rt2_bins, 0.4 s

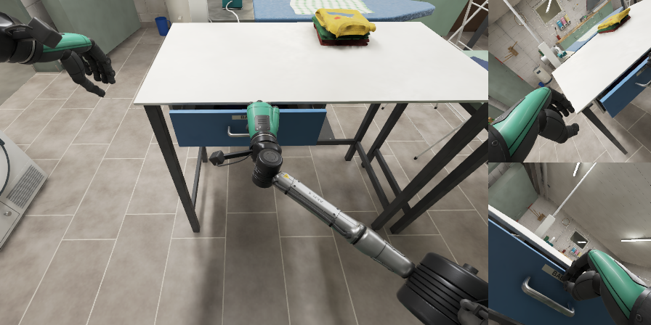R 646 -28 877, 77 1 -64, 64 1 77, 0, tips 14 40 124, 22 49 124, 5 47 123, -13 51 122, -28 53 109. L 586 298 1015, 20 -11 -97, -96 20 -22, 22, tips 15 -28 125, 21 -65 125, 4 -66 125, -13 -66 122, -27 -69 109. Base. Head 0 42. Camera 138 0 1284, 65 0 -76, 0 -100 0

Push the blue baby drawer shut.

0 132 128 127 128 127 128 255 128 128 128 128 128 128 128 128 128 128 128 128 128 128 128 128 128 128 128 128 128 196 128 128 128 128 128 128 128 128 128 128 128 128 128 128 128 128 128 128 128 128
